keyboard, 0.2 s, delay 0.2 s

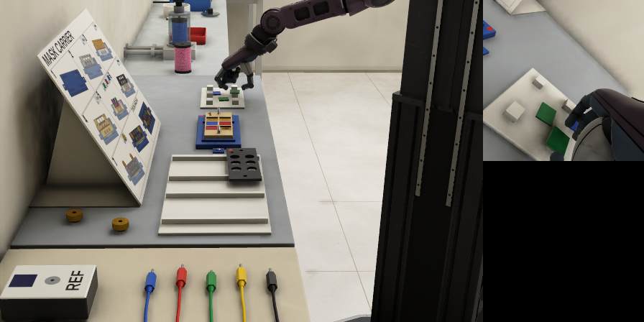R -12 500 1667, 1 100 0, -100 1 2, 20, tips 13 17 90, 14 62 91, 5 37 62, -8 34 55, -18 32 50. Base. Camera 522, 0 38 92, 100 -1 0

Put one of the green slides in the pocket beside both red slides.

> x7
